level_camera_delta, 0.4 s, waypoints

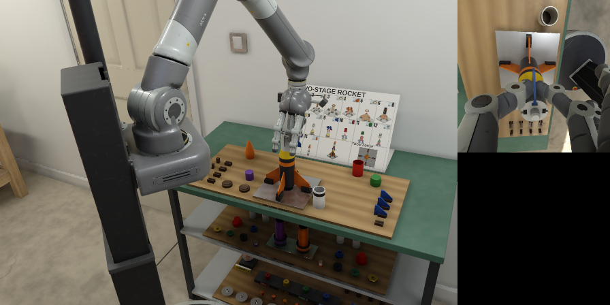R 167 675 1238, -5 100 -7, -50 -9 -86, 0, tips 0 -11 175, 30 95 177, 0 9 177, -30 94 176. Base. Camera 912, -4 50 87, 100 9 0

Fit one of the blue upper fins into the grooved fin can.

R500500500500500500505t500495499i500500500m500505500r500500500 B500500500
